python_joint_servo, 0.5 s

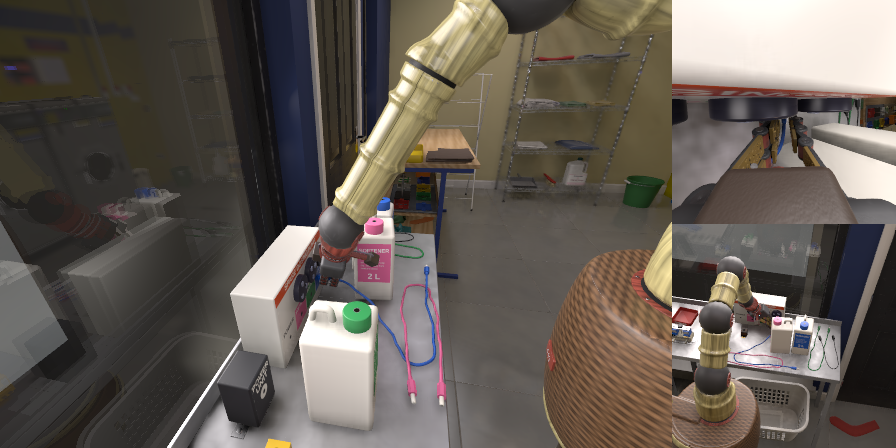R joints -11 29 40 82 -72 34 58, 694 -21 63, 36 -47 -80, 17 -81 56, 14. Torso joints 296. Camera 383 574 539, 39 -81 -44, -91 -41 -5
arm.servo_j([-0.192, 0.503, 0.695, 1.425, -1.263, 0.593, 1.020])
arm.gripper.move(0.014)
torso.move(0.296)

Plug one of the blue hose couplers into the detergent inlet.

arm.servo_j([-0.192, 0.494, 0.700, 1.431, -1.278, 0.590, 1.038])
arm.gripper.move(0.000)
